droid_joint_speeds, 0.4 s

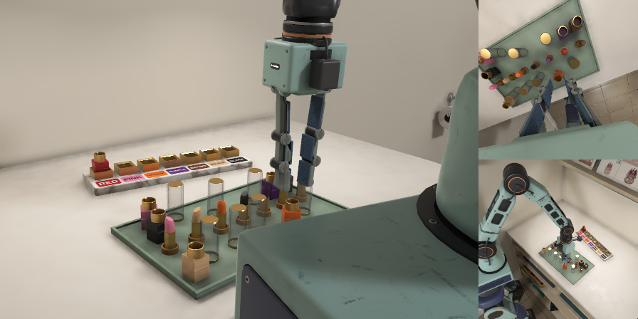R joints 11 28 -2 123 3 29 -21, 419 -89 92, 0 0 -100, 10 -99 0, 30. Torso joints 403. Camera -92 263 328, 84 -43 -34, -44 -90 4

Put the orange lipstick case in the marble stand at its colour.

[0.01, 0.12, 0.01, 0.00, 0.01, -0.12, -0.01, 0.78, 0.000]
